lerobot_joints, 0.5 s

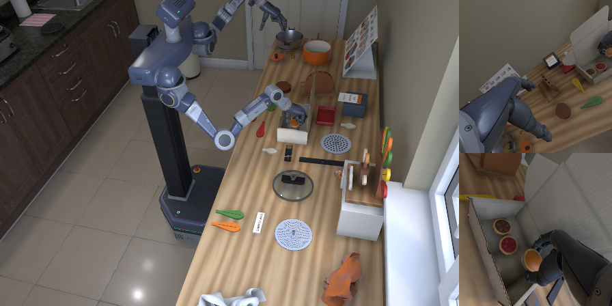R joints 7 51 -45 78 28 -78 5, 592 -6 89, 4 -8 -100, 83 55 -1, 44, tips 15 13 125, 23 72 126, 7 72 126, -10 40 64, -22 39 58. L joints 81 97 -42 98 92 -101 20, 413 375 381, 0 0 -100, -100 0 0, 96, tips 15 12 123, 24 -105 124, 6 -106 125, -10 -40 66, -22 -39 60. Torso joints 559. Base. Camera 732 -1437 1279, -24 68 -69, 96 25 -8
{"right_j1.pos": 7.5, "right_j2.pos": 51.5, "right_j3.pos": -44.9, "right_j4.pos": 77.6, "right_j5.pos": 28.2, "right_j6.pos": -78.2, "right_j7.pos": 5.4, "right_grip.pos": 46, "right_thumb_x.pos": 14.9, "right_thumb_y.pos": 13.0, "right_thumb_z.pos": 124.6, "right_index_x.pos": 23.5, "right_index_y.pos": 72.4, "right_index_z.pos": 125.6, "right_middle_x.pos": 6.7, "right_middle_y.pos": 71.8, "right_middle_z.pos": 125.7, "right_ring_x.pos": -9.9, "right_ring_y.pos": 40.5, "right_ring_z.pos": 64.3, "right_little_x.pos": -21.6, "right_little_y.pos": 39.0, "right_little_z.pos": 57.9, "left_j1.pos": 80.6, "left_j2.pos": 97.0, "left_j3.pos": -42.5, "left_j4.pos": 98.0, "left_j5.pos": 91.7, "left_j6.pos": -101.0, "left_j7.pos": 19.9, "left_grip.pos": 100, "left_thumb_x.pos": 15.1, "left_thumb_y.pos": 12.3, "left_thumb_z.pos": 123.0, "left_index_x.pos": 23.9, "left_index_y.pos": -105.4, "left_index_z.pos": 124.3, "left_middle_x.pos": 5.9, "left_middle_y.pos": -106.2, "left_middle_z.pos": 125.3, "left_ring_x.pos": -10.2, "left_ring_y.pos": -39.7, "left_ring_z.pos": 66.1, "left_little_x.pos": -21.7, "left_little_y.pos": -38.7, "left_little_z.pos": 59.9, "t1.pos": 559.2, "forward.pos": 0.0, "left.pos": 0.0, "turn_left.pos": 0.0}

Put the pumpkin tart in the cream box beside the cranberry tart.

{"right_j1.pos": 8.7, "right_j2.pos": 44.9, "right_j3.pos": -48.3, "right_j4.pos": 73.6, "right_j5.pos": 24.9, "right_j6.pos": -68.1, "right_j7.pos": 4.2, "right_grip.pos": 30, "right_thumb_x.pos": 15.0, "right_thumb_y.pos": 15.4, "right_thumb_z.pos": 124.5, "right_index_x.pos": 23.4, "right_index_y.pos": 70.6, "right_index_z.pos": 125.4, "right_middle_x.pos": 5.7, "right_middle_y.pos": 69.8, "right_middle_z.pos": 124.8, "right_ring_x.pos": -10.0, "right_ring_y.pos": 40.6, "right_ring_z.pos": 63.9, "right_little_x.pos": -20.5, "right_little_y.pos": 39.0, "right_little_z.pos": 57.9, "left_j1.pos": 80.6, "left_j2.pos": 97.1, "left_j3.pos": -42.4, "left_j4.pos": 98.0, "left_j5.pos": 91.7, "left_j6.pos": -101.0, "left_j7.pos": 19.9, "left_grip.pos": 100, "left_thumb_x.pos": 15.1, "left_thumb_y.pos": 12.0, "left_thumb_z.pos": 123.1, "left_index_x.pos": 23.1, "left_index_y.pos": -105.7, "left_index_z.pos": 124.2, "left_middle_x.pos": 6.0, "left_middle_y.pos": -106.2, "left_middle_z.pos": 125.3, "left_ring_x.pos": -10.3, "left_ring_y.pos": -39.8, "left_ring_z.pos": 66.1, "left_little_x.pos": -21.1, "left_little_y.pos": -38.7, "left_little_z.pos": 60.3, "t1.pos": 559.1, "forward.pos": -0.2, "left.pos": 0.0, "turn_left.pos": 0.0}
